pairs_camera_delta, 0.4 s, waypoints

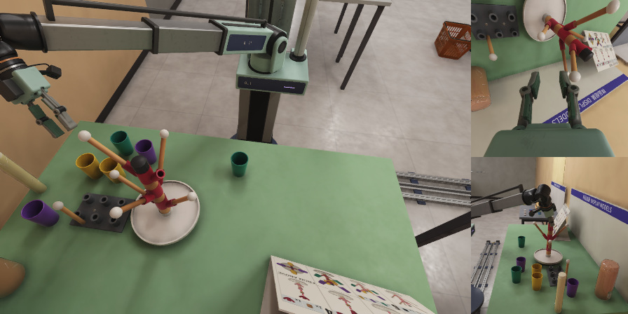R -418 -71 562, 45 79 42, 89 -33 -32, 37. Base. Camera 815, 2 -58 -82

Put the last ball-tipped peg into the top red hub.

position x=-91 y=+120 z=+74 rotation rx=+9.8 ry=-18.3 rz=+13.7 grip=+3 | base forward=+0 left=+0 turn_left=+0.0
